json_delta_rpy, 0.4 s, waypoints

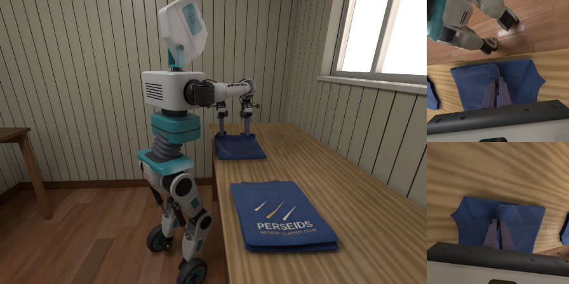R 518 -116 67, -25 -31 -92, -56 -72 40, 8. L 383 -9 68, -24 -32 -92, 57 72 -40, 7. Base. Camera -537 -956 507, 62 70 -35, 75 -67 0

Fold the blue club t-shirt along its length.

{"right": {"position": {"x": 7.6, "y": 10.2, "z": -11.6}, "rotation": {"roll": 0.5, "pitch": -0.5, "yaw": 0.0}}, "left": {"position": {"x": 7.9, "y": 10.4, "z": -12.3}, "rotation": {"roll": 0.5, "pitch": 0.0, "yaw": 0.0}}}
